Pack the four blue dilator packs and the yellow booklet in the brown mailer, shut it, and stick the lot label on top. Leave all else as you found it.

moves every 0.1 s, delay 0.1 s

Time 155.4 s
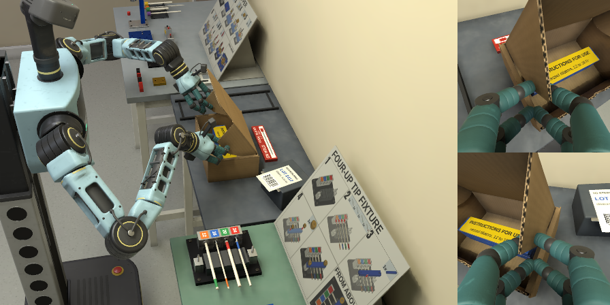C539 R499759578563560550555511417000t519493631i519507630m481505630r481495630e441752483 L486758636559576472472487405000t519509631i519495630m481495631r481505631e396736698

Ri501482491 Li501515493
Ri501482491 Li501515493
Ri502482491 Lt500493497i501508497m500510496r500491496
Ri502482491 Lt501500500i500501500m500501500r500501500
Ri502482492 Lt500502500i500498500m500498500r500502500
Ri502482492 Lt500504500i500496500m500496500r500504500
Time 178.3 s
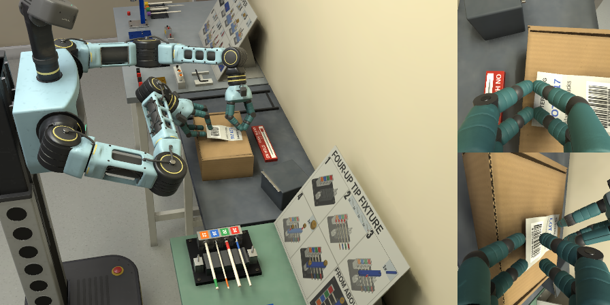C539 R486757608572568514567427514022t519480631i519518631m481518631r481481631e463738527 L515760612511585448402500480000t519505631i519492631m481494629r481506629e437723663

R501500500500500500500m500503500
Rr500499500
R501499493 L500502500r500499500
R503497481 L500493500i500503498m500499500
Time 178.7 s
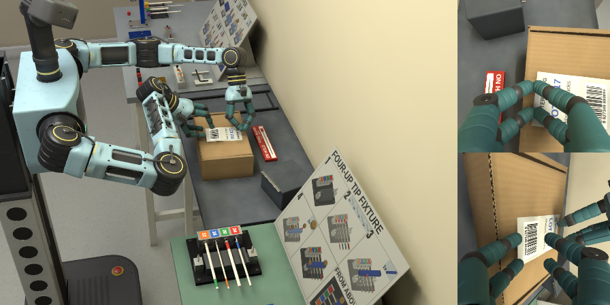C539 R486757607572568514567427514026t519479631i519521631m481521631r481479631e463738527 L515760612511585448402500480000t519505631i519492631m481494629r481506629e437723663

R506493466500500501500e502496465 L490489497501502500500e497494509
R508490451501500502500e500494450 L470489490503504500500t500499499m500501500e490498522
R509487442502499505500t500493500i500507500m500507500r500493500 L459497487503505500500r500498500e487502526
R511486438503498509500 L465507489e489508519
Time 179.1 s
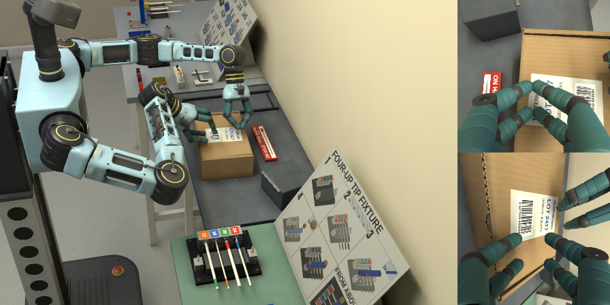C539 R489755594570569516568428513028t519478631i519522631m481522631r481478631e463737513 L509758610510586450402501483000t519505631i519492630m481492629r481507629e435722669

R515486437504496514500 L480512495501502501500t500498499
R519487437505496518500 L492511498r500497499
R520486438506495519500 L493501499
R519486439506495519500i500501500 L488492498
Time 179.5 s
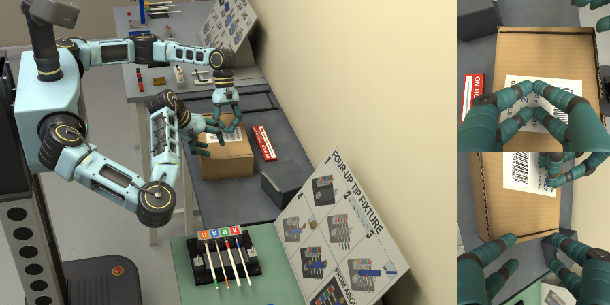C539 R494751576558578522578439513039t519472631i519527631m481527631r481472631e459735495 L504761609509587451401501484000t519505630i519492630m481492629r481506630e433724672

R516487446506496517500 L483492498m500502499
R512489456504497514500 L480500497m500503499
R508491470503498510500 L482508498
L487510499r500497499
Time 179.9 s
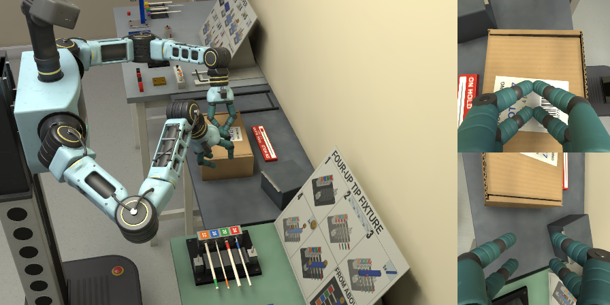C539 R499747558540586530588454514040t519472631i519528631m481528631r481472631e449730477 L499760608508587451401501484000t519505630i519492630m481492630r481506630e430725675

L490502500
L486492499
R499500500 L482492498i500504499
L480499497
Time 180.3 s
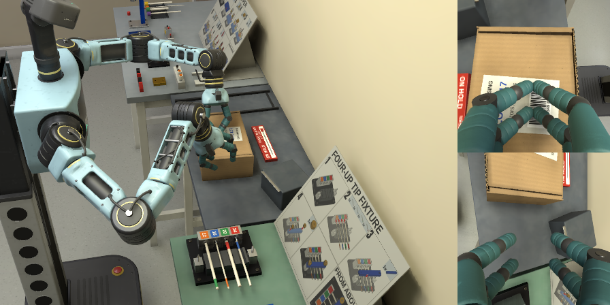C539 R500747556538587531589456514040t519472631i519528631m481528631r481472631e448729476 L495759607508587451401501484000t519505630i519492630m481492630r481506630e428725678

L482508498
L488509498
hold
hold
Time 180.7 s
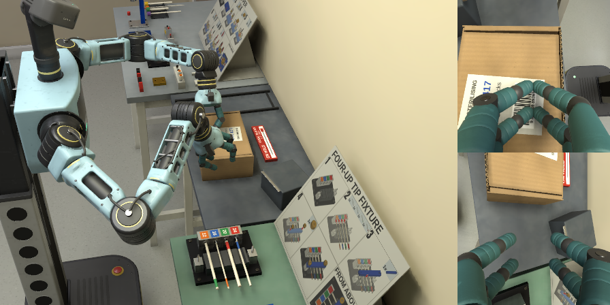C539 R499747556538587530589456514040t519472631i519528631m481528631r481472631e448729476 L490761607508587451401501484000t519505630i519492631m481492630r481506630e426727680

L498503500r500497499
hold
Lm500504499
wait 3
L498490504r500497499
L498478510500500500500i500503498
L497468525501500498500t500505501i500497500m500498501r500503501
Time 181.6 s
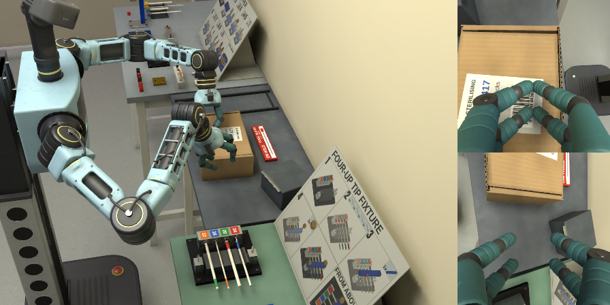C539 R499747556538587530589456514040t519472631i519528631m481528631r481472631e448730476 L490760607508587451401500484000t519505630i519492631m481492630r481505630e426727680

L495467541503500496500t500517501i500485501m500486502r500515502
L494471553505500495500t500524501i500478501m500479501r500523501e479484524
L494474559505500494500t500520500e476484525
L494477560505500494500t500510500
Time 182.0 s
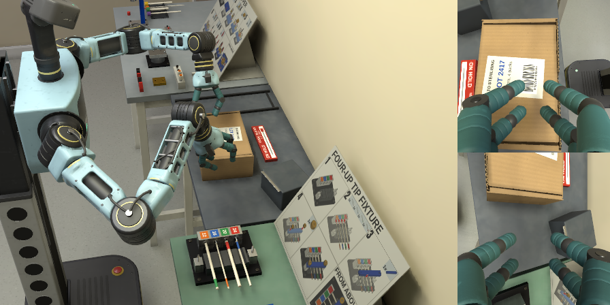C539 R499747556538587531589456514040t519472631i519528631m481528631r481472631e448730476 L489749623513588455401507484035t519526632i519475632m481476631r481523632e420721688

L495478558505500494500i500496500
L495482549505500496500
L496485538504500497500
L497491523503500498500
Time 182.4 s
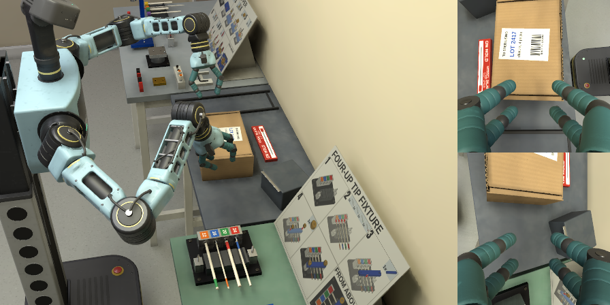C539 R499747556538587530589456514040t519472631i519528631m481528631r481472631e448730476 L488742640518589459402513485042t519529632i519471631m481471631r481529631e412718694

hold
Lt500499500i500501500m500501500r500499500
hold
hold
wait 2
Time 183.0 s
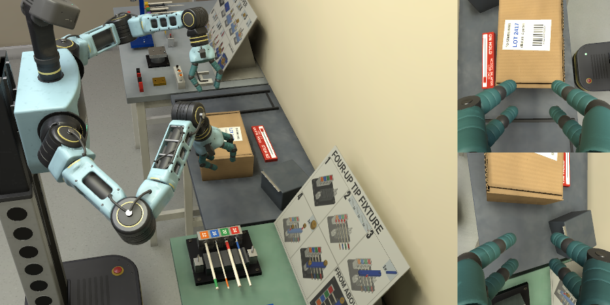C539 R499747556538587530589456514040t519472631i519528631m481528631r481472631e449730476 L488741643519590460402514485041t519528632i519472631m481472631r481528631e411717695

hold
L500499499
hold
hold
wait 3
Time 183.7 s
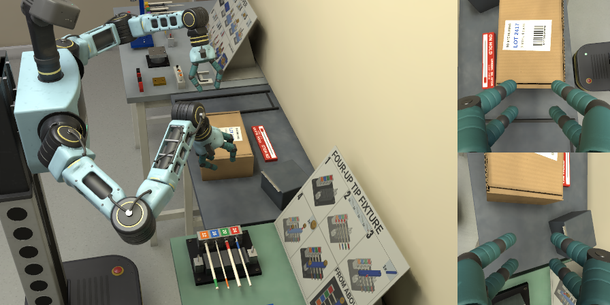C539 R499747556538587530589456514040t519472631i519528631m481528631r481472631e449730476 L488741643519590460402514485041t519528632i519472631m481472631r481528631e411717694

hold
hold
hold
hold
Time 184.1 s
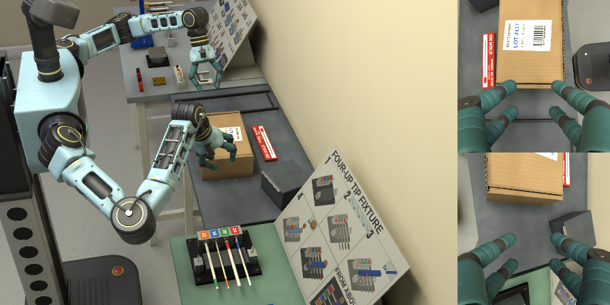C539 R499747556538587530589456514040t519472631i519528631m481528631r481472631e449730476 L488741643519590460402514485041t519528632i519472631m481472631r481528631e411717694

hold
hold
hold
hold
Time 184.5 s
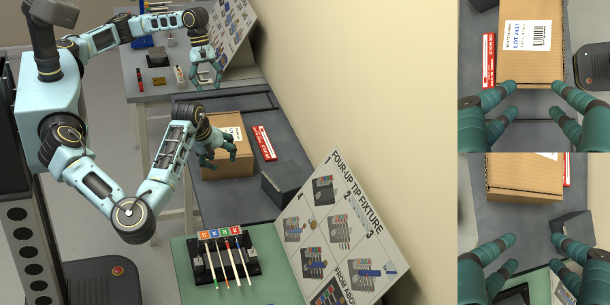C539 R499747556538587530589456514040t519472631i519528631m481528631r481472631e449730476 L488741643519590460402514485041t519528632i519472631m481472631r481528631e411717694

done
